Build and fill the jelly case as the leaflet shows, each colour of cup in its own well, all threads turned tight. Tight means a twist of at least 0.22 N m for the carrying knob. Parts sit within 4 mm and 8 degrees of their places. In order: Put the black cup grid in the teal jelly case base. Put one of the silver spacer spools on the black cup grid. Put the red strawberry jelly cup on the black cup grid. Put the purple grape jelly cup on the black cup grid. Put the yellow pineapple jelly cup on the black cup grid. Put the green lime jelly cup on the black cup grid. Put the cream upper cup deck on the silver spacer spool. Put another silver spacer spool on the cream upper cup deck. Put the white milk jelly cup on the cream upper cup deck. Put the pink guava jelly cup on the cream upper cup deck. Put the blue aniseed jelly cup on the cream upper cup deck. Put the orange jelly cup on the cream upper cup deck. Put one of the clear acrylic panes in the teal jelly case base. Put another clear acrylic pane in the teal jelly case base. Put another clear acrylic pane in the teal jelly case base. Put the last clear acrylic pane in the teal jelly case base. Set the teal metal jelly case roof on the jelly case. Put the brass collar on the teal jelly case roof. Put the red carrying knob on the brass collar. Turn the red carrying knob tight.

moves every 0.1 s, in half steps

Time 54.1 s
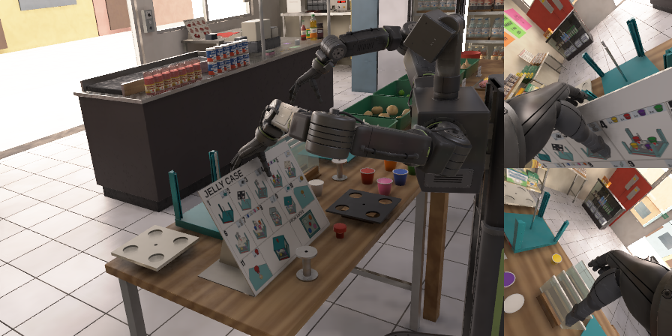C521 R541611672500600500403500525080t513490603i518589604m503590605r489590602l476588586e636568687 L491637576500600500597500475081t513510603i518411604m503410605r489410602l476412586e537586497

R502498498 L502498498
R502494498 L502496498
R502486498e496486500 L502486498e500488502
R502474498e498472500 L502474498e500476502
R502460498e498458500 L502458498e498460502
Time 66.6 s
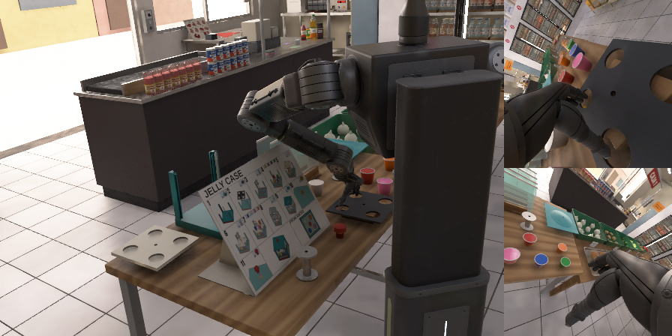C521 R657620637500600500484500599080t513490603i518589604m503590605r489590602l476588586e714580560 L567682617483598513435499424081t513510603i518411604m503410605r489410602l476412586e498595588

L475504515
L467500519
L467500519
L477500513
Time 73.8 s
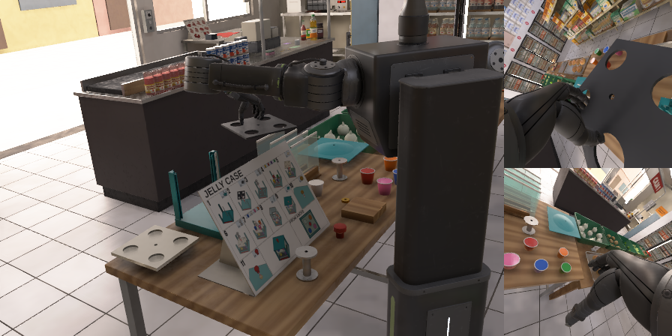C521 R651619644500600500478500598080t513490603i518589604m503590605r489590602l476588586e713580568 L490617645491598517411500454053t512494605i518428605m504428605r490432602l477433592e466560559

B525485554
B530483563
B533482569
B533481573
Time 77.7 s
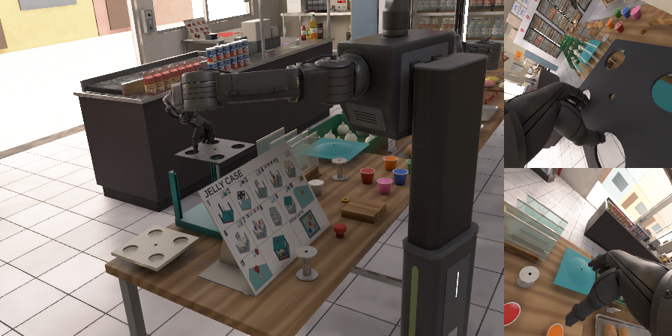C521 R597620693500600500438500579080t513490603i518589604m503590605r489590602l476588586e684580652 L452629623486598511438500421053t513494605i518428605m504428605r490433602l477433592e467565535

L502504498
L502504500
L502504498
L502506498
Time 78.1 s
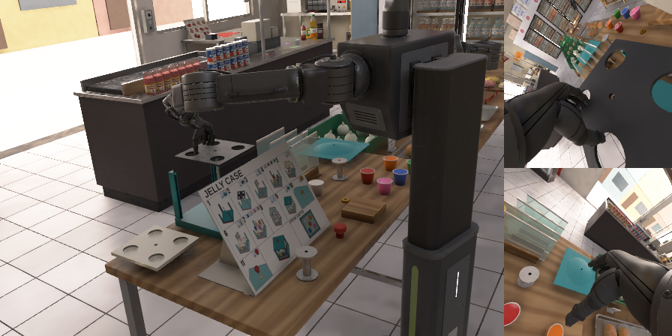C521 R597620693500600500438500579080t513490603i518589604m503590605r489590602l476588586e684580652 L452631624487598511438501422053t513494605i518428605m504428605r490433602l477433592e467566536

Lt501466492
L502504498
hold
hold
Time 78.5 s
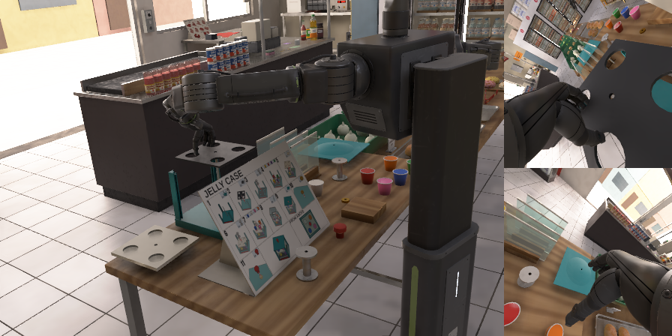C521 R597620693500600500438500579080t513490603i518589604m503590605r489590602l476588586e684580652 L452632624487598511438501422053t513494604i518428605m504428605r490433602l477433592e467567536

hold
L502516498498500500500
L502534498e499512516
L502552498e501516516
L500562498
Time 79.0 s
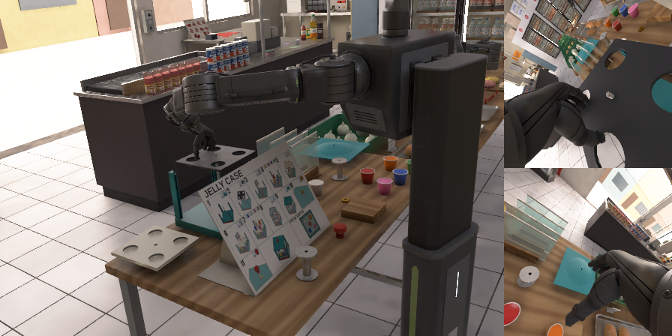C521 R597620693500600500438500579080t513490603i518589604m503590605r489590602l476588586e684580652 L452636624487599511438500422053t513494604i518428605m504428605r490433602l477433592e467568538

L502570496
L500574498
L502580498500500502500
L502586498
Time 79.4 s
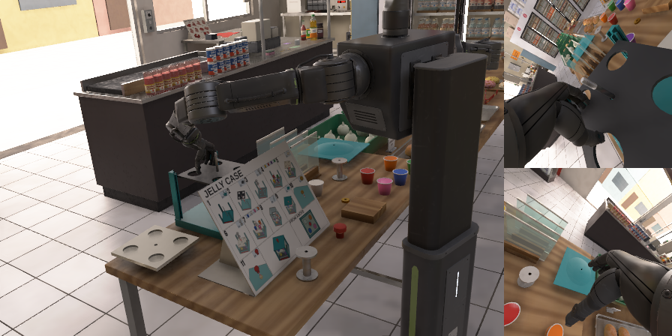C521 R597620693500600500438500579080t513490603i518589604m503590605r489590602l476588586e684580652 L452650624487599510438500422053t513494604i518428605m504428605r490436602l477433592e468575541

L502590498e509550532
L500592498e513554533
L502592498e517558533
L502592496e521562533
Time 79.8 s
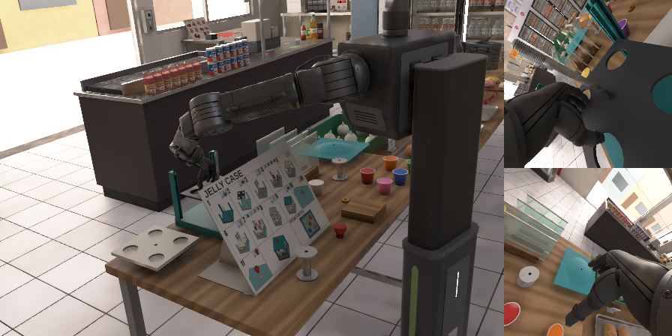C521 R597620693500600500438500579080t513490603i518589604m503590605r489590602l476588586e684580652 L452666624486599510438500422053t512494604i518428605m504428605r490437602l477433592e470584546

L502586496t501467493r500499500e523562533
L502576498
L502558498
L502538498
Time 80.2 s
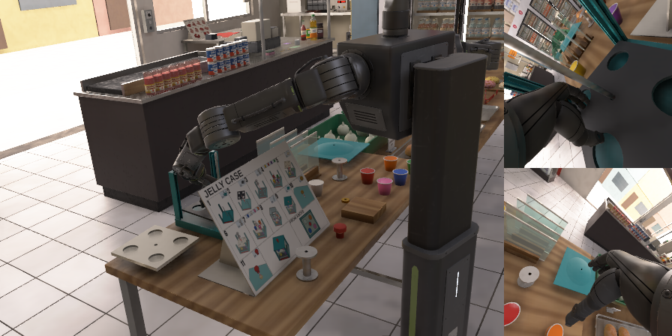C521 R597620693500600500438500579080t513490603i518589604m503590605r489590602l476588586e684580652 L452680624486599510438499422053t512494604i518428605m504428605r490436602l477433592e474594551

L502520498
hold
hold
Lt503467493r500501500
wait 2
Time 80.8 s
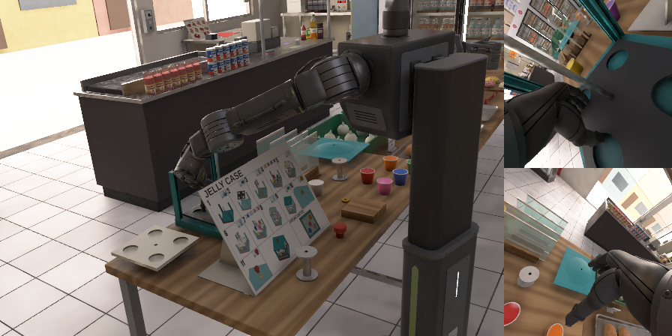C521 R597620693500600500438500579080t513490603i518589604m503590605r489590602l476588586e684580652 L452682624486598511438500422053t512494604i518428605m504428605r490436602l477433592e475596552

L500498498t501483498i499510499m500506499r500500501
L500496498t499500500i500500501m500501500r500499500
Lt500501500i500499500m500499500l500499500
L500492498t500501500i500499500m500498500r500497500l500498500
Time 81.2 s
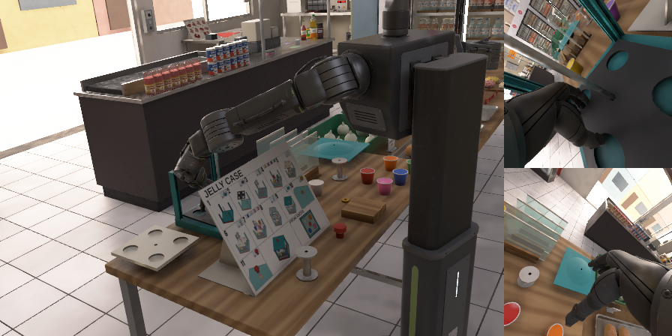C521 R597620693500600500438500579080t513490603i518589604m503590605r489590602l476588586e684580652 L452682624486598510438500422056t512496604i518427606m504427605r490436602l477432592e475596552

L502484498t500501500i500498500m500498500r500497500l500497500
L502472496t500502500i500497500m500497500r500496500l500496500
L502462496t500508500i500492500m500492500r500487500l500492499
L500460498t501508500i500492500m500491500r500486500l500491498
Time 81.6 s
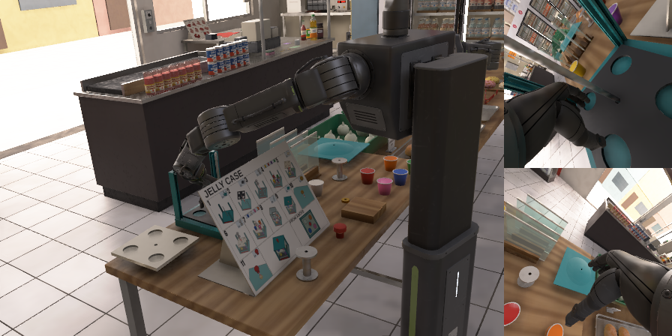C521 R597620693500600500438500579080t513490603i518589604m503590605r489590602l476588586e684580652 L452678623486598510438499422067t512501604i518420606m504421605r490426602l476424591e473593550

L500470498t501505500i500495500m500495500r500489500
Li500499500m500499500r500495500l500495498
Li500501500r500498500
hold
Lt500499500
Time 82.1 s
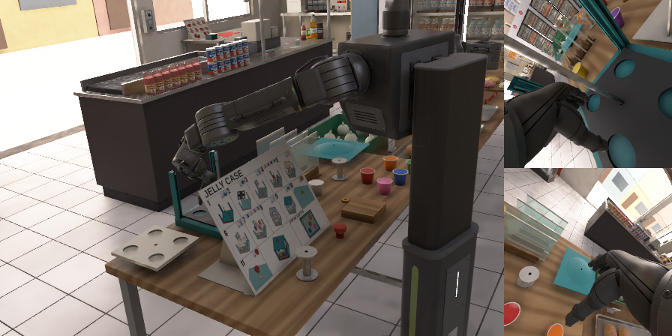C521 R597620693500600500438500579080t513490603i518589604m503590605r489590602l476588586e684580652 L452675623486599510438499422072t513503604i518418606m504418605r489418602l476418589e472591548

hold
Lm500501500
Lt500502500i498498500m500512498r500506500l500501500
Lt500505500i497495499m500534485r500528494l502517504
Lt500506499i496494498m501539470r501544474l505540495
Lt500505499m502530461r502538461l506547473
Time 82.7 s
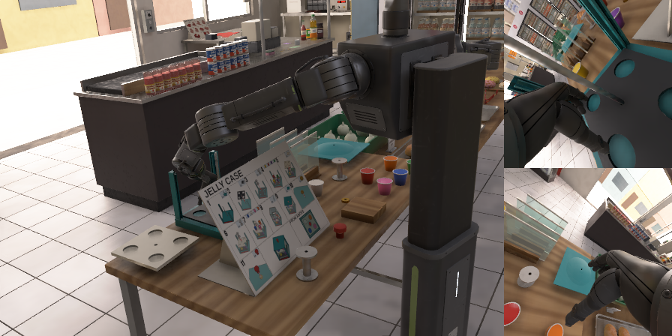C521 R597620693500600500438500579080t513490603i518589604m503590605r489590602l476588586e684580652 L452675623486599510438499422062t512507604i515414605m504451590r490448594l479438592e472591548

Li498497499r502519462l503529461
Lr501504479l501509470
Ll500500487
Lm500500499r500500498l500499495
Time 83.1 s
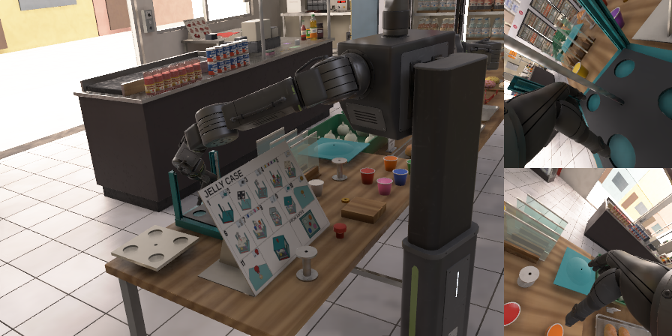C521 R597620693500600500438500579080t513490603i518589604m503590605r489590602l476588586e684580652 L452675623486599510438499422060t512510603i513411604m505464563r492466557l482468554e472591548

R505498512 L500484498t500496501i499508501r500500499l500499496
R514498539 L502460498r500500499
R519500571 L502430500t500495501i500505501
R522500599 L502406500t500495501i500504501
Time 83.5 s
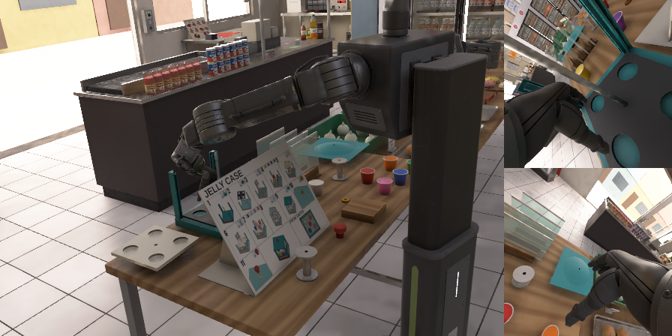C521 R599620698500600500438501578080t513490603i518589604m503590605r489590602l476588586e684579653 L452669623486598510438499422053t513506604i512418605m505464562r492466556l482467550e471587546

R525500617500500500500e468358545 L500390498t500497500i500500501
R524496627e450338548 L500382498
R524496629 L502380498i500499500
R526494629 L502380498e493438472
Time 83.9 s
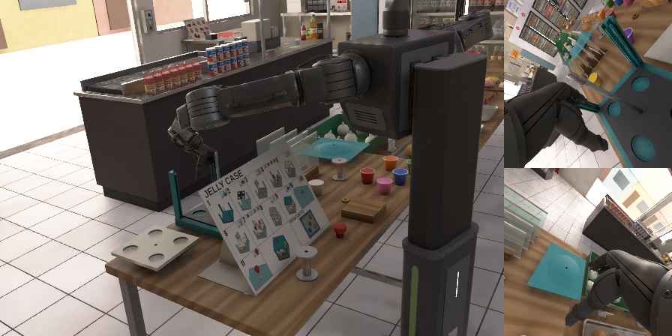C521 R603620719501600498438502578080t513490603i518589604m503590605r489590602l476588586e677555661 L452650624486598510438499422049t513503604i512418606m505464562r492466556l482467550e468576540

R537494626 L510388502500500498500e495448480
R551496620 L526402509498498496500e496452492
R563498615 L551426524496496492500e498462508
R569498611 L580454540495494488500
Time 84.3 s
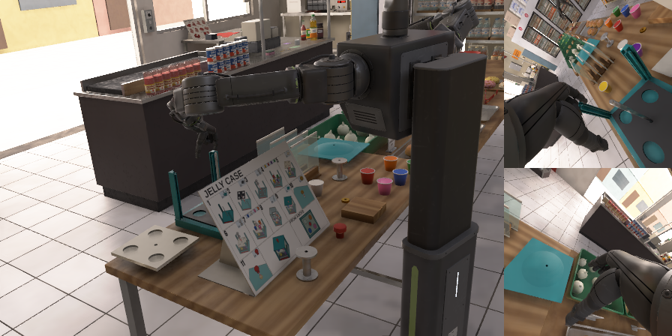C521 R610619741500600499438501578080t513490603i518589604m503590605r489590602l476588586e668551667 L456633625487599509439500421049t513503604i512419606m505464562r492466556l482467550e467567537

R563500605 L602476553495492486500
R552500594e434526541 L616490559493490484500
R535500570502498500500e440522533 L621496561493490484500
R518498539 L623500561493490484500
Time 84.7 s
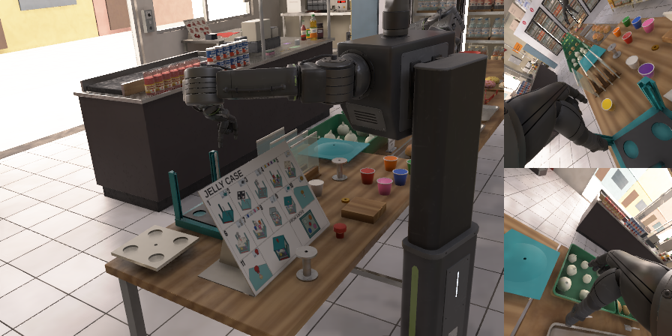C521 R620620758500600499438501578080t513490603i518589604m503590605r489590602l476588586e659555673 L475630635495600505443501418049t513503604i512419606m505464562r492466556l482467550e468564545

L623500561493490484500e513482579
R502498498 L624498559493490484500e516486583
L624498559493490484500e522484587
L623498561493490482500e528486589
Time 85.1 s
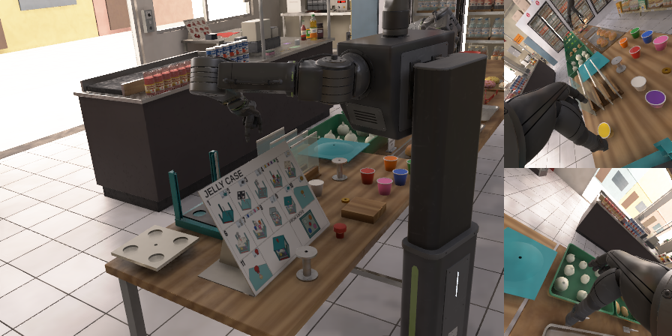C521 R621620760500600500437500578080t513490603i518589604m503590605r489590602l476588586e657556674 L496630646505600499449502414049t513503604i512419606m505464562r492466556l482467550e470561558

L623498563493490482500
L623500561493490484500
L621500561493488484500
L622502559493488484500e554494592
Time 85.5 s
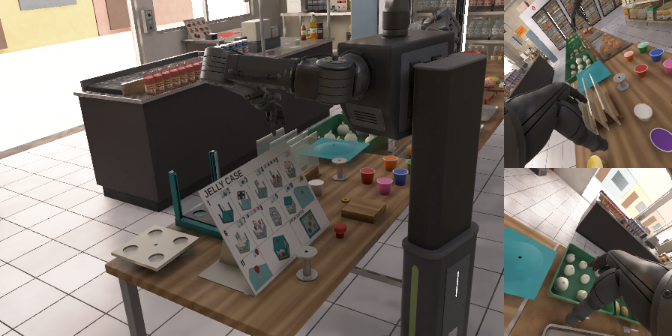C521 R620620760500600500437501578080t513490603i518589604m503590605r489590602l476588586e657556674 L518630658515599495454502411049t513503604i512419606m505464562r492466556l482467550e477559575

L620510557493490484500e560506593
L614526557495490484500e564520589
L608546555495490484500e566540583
L600566550495488484500e569556577
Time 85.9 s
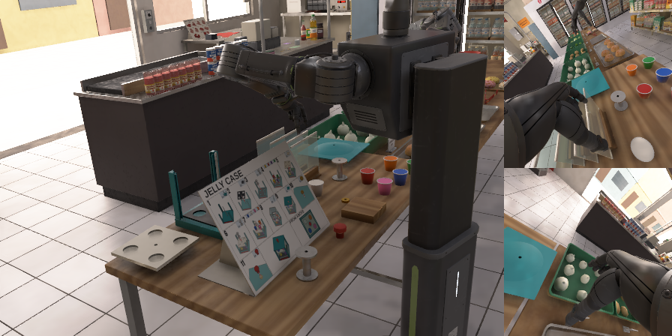C521 R621620760500600500437500578080t513490603i518589604m503590605r489590602l476588586e657556674 L538634668525597491460502408049t513503604i512419606m505464562r492466556l482467550e488561590

L596580548493488484500e575574571
L594586546493488484500
L594588546493488484500
L594588546495488484500e589624536
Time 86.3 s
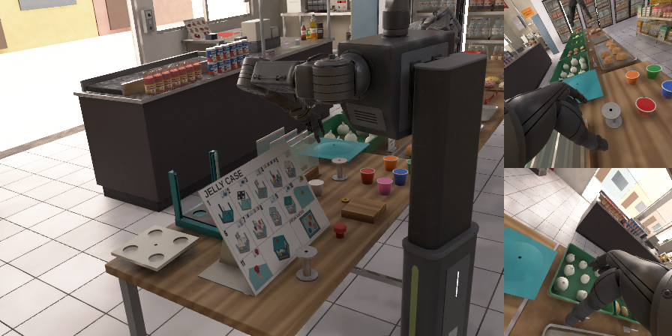C521 R621620760500600500437500578080t513490603i518589604m503590605r489590602l476588586e657556674 L555648677535593488466500406049t513503604i512419606m505464562r492466556l482467550e501574601

L586582542495490486500e591630520
L575574535497490488500e594622510
L553556522496492490500e578588503
L528534509
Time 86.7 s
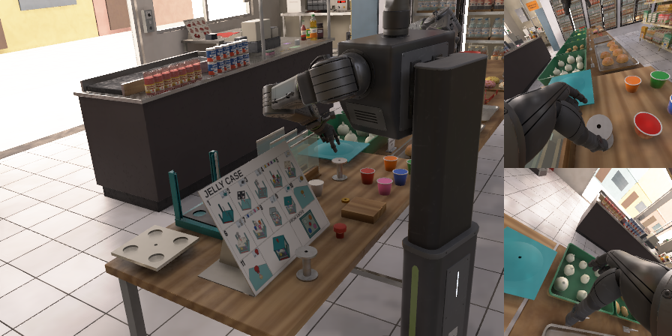C521 R621620760500600500437500578080t513490603i518589604m503590605r489590602l476588586e657556674 L570660684543589487471500404049t513503604i512419606m505464562r492466556l482467550e515594604

hold
hold
hold
hold
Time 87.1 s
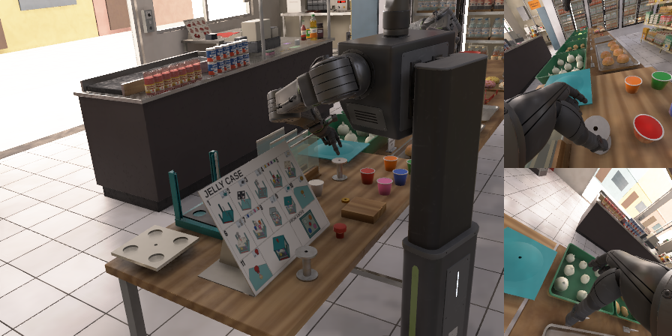C521 R620620760500600500437500578080t513490603i518589604m503590605r489590602l476588586e657556674 L571662684544589487472500404049t513503604i512419606m505464562r492466556l482467550e518596604

hold
hold
L498498496
R498496494
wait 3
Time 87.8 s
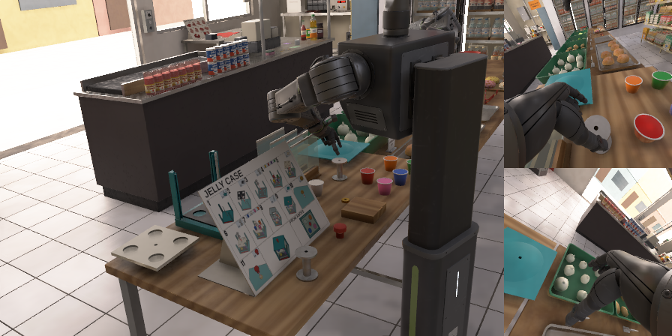C521 R620620760500600500437500578080t513490603i518589604m503590605r489590602l476588586e657556674 L571663684544589487472500404049t513503604i512419606m505464562r492466556l482467550e518596604

L500512496
L500528496t500498500i500502500e526536491
L498544494t500496501i500503501e537550488
L498550494502500500500t500491501i500507501m500500498r500500498l501500498e545550488
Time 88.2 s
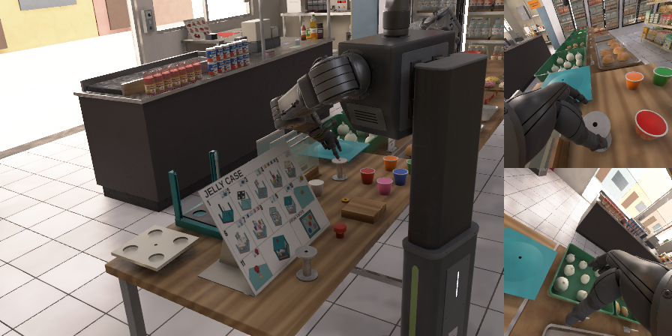C521 R620620760500600500437500578080t513490603i518589604m503590605r489590602l476588586e657556674 L570668684544589487472500404045t513500605i512421606m505464562r492466556l482467550e520601602

L500544494t500497500i500502500m499500500r500500499l501500500e544538492
L500534494i500500499r500500501l500500501e538524498
L500518496i500499499m500500501r500500501e526512501
Lt500499500
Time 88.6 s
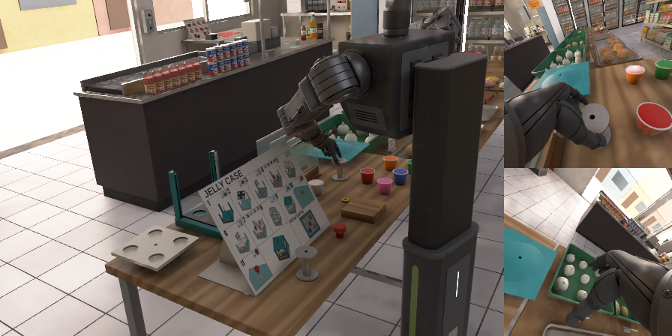C521 R620620760500600500437500578080t513490603i518589604m503590605r489590602l476588586e657556674 L571674684544589488472500404042t513498605i512423606m505464562r492466556l482467550e526606601

L498500496t500492500i500506500m501500498r500500498l500500499
Lt500497500i500503500m500499500r500499500l501500500
Lt500497500i500503500r500500501
Lt500500499m500500501r500500501
Lt500495500i501506500m500500499r500500499l500500499
Lt500491500i501510500m500500497r500500497l500500498
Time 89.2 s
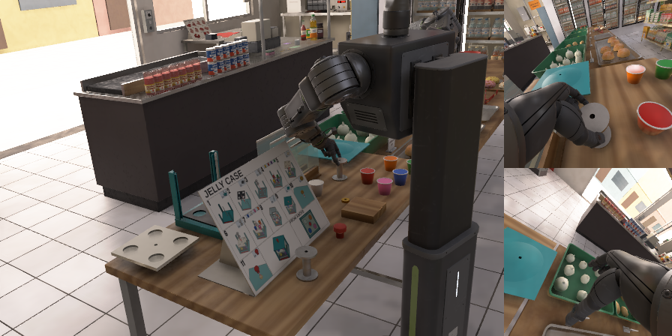C521 R620620760500600500437500578080t513490603i518589604m503590605r489590602l476588586e657556674 L570674684544589488472500404036t513494604i513427606m505463561r492466555l482467550e526606601

hold
Lt501489500i501511500m500500497r500500498l501500498
Lm500500497r500500498l501500498
Lr500500498
Li500511499m500500497r500500498l500500498
hold
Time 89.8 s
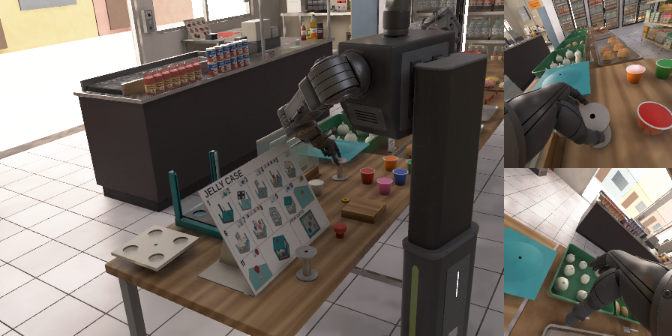C521 R620620760500600500437500578080t513490603i518589604m503590605r489590602l476588586e657556674 L570674684544589488472500404035t513493605i513428606m505463556r492466551l483467546e526606601

Lm500500498r500500498l500500498
Lt500489499m500500498r500500498
L500496494
hold
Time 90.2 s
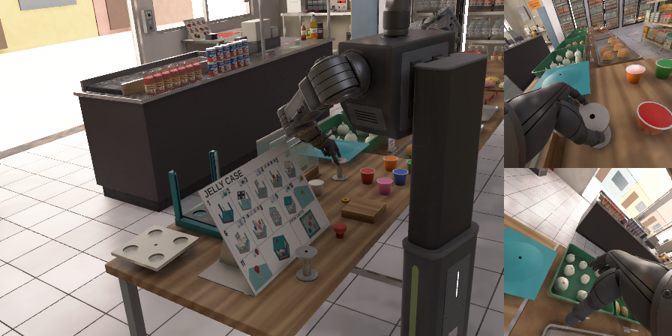C521 R620620760500600500437501578080t513490603i518589604m503590605r489590602l476588586e657556674 L570674684544589488472500404035t513493605i512428605m505463554r492467549l482467544e526606601

L500496494i501510500m500499499r500499499l500499499
hold
hold
L494480492
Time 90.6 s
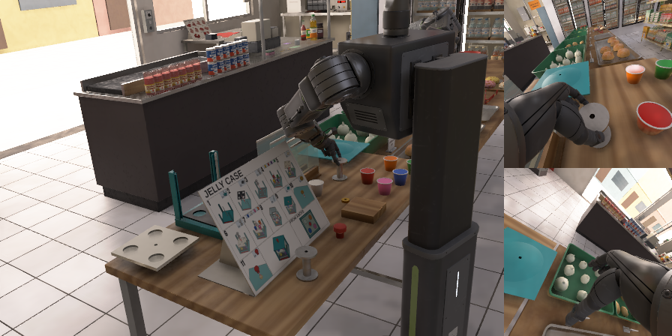C521 R620620760500600500437500578080t513490603i518589604m503590605r489590602l476588586e657556674 L571674684544589488472500404035t513493605i513427605m505462553r492466548l482466544e526606601

L488462489r499499499l500499499
L477440481500498500500
L467424475e419476478
L455406466e407474468
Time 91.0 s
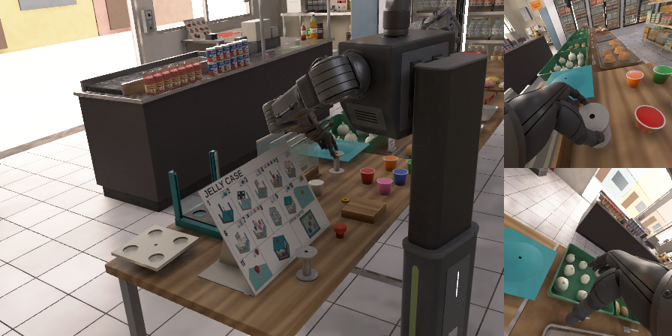C521 R620620760500600500437501578080t513490603i518589604m503590605r489590602l476588586e657556674 L566664682544589488473500404035t513493605i513427605m505462553r491465547l482465543e515602599

L448392462500496500500
L440382457
L436378455500496498500
L434378455500496498500
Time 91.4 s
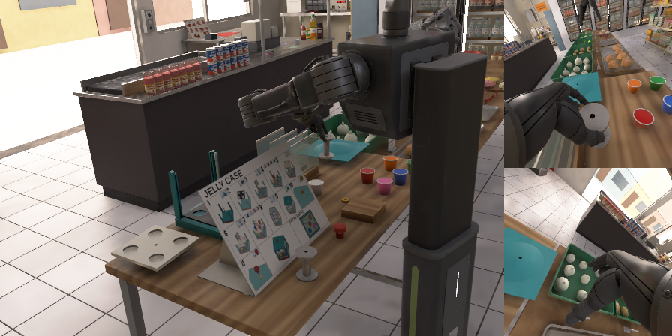C521 R620620760500600500437501578080t513490603i518589604m503590605r489590602l476588586e657556674 L556644675544589490476501403035t513493605i513427605m505462553r491465547l482465543e498594592

L434378455e428436459
L434378455498496500500e434434455
L432382453e442436455
L428392451498496500500e444444445
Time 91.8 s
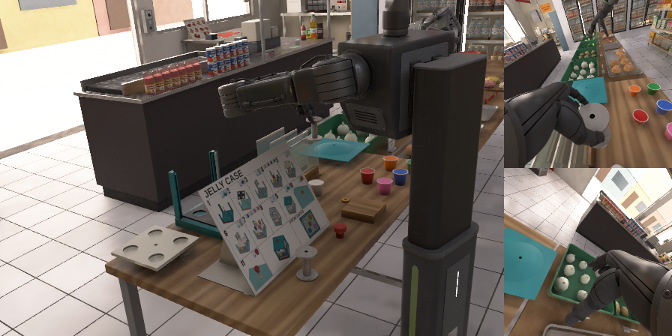C521 R620620760500600500437501578080t513490603i518589604m503590605r489590602l476588586e657556674 L545624668544589491478501402035t513493605i513427605m505462553r491465547l482465543e485583584

L420406446e449458438
L413426440500496498500e451466430
L403446434
L393468429500496498500
